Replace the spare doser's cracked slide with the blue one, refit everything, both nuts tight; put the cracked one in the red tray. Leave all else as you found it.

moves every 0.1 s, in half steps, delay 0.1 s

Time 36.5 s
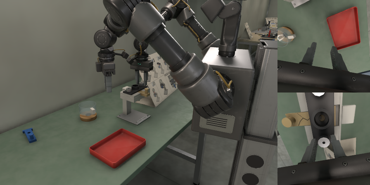C523 R507602519500600500419500559035e552505557 L470589467500600500528500404037e494503409

R500498500500618500500
R500500500500620500500
R500500500500618500500e492512510
R500500500500620500500
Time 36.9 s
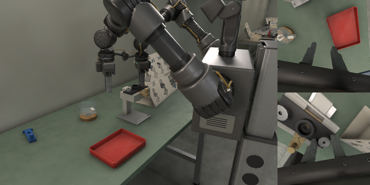C523 R507602519500600500489500599035e551508560 L470589467500600500528500404037e494503409

R500500500500620500500
R501500498500620500500e491514509
R500500500501618498500
R500500500501618498500
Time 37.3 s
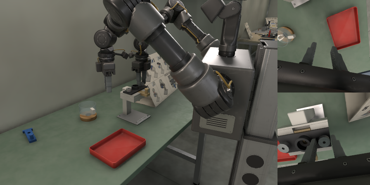C523 R507602519499600500567501575035e550511562 L470589467500600500528500404037e494503409

R500500500500618500500e493512508
R501500498500618500500
R502500501500620500500
R502500501500620500500e493514505
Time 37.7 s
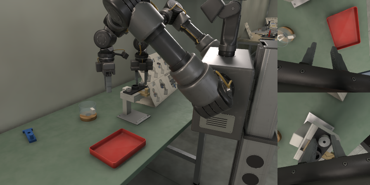C523 R507602519500600500600500502035e548514564 L470589467500600500528500404037e494502409

R500500500500618500500
R500500500501620498500
R500500500500620500500e493514505
R500500500500610500500e499502502
